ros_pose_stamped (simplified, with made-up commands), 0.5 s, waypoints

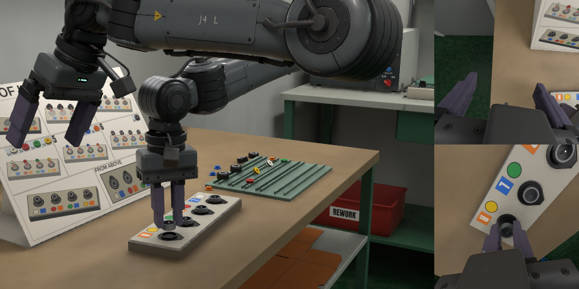R 236 114 56, -1 0 -100, -65 -76 1, 23. L 326 295 228, 42 11 -90, -12 -98 -18, 94. Base. Camera -308 916 430, 47 -85 -24, -87 -49 0
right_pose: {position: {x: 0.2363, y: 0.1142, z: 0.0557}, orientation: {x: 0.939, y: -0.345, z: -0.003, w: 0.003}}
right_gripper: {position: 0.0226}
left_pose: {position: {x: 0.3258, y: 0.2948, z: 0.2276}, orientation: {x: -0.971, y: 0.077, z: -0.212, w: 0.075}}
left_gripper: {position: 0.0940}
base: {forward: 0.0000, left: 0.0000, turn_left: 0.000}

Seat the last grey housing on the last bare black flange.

right_pose: {position: {x: 0.2366, y: 0.1133, z: 0.0457}, orientation: {x: 0.938, y: -0.345, z: -0.003, w: 0.003}}
right_gripper: {position: 0.0000}
left_pose: {position: {x: 0.3259, y: 0.2946, z: 0.2276}, orientation: {x: -0.972, y: 0.076, z: -0.211, w: 0.075}}
base: {forward: -0.0001, left: -0.0002, turn_left: 0.000}
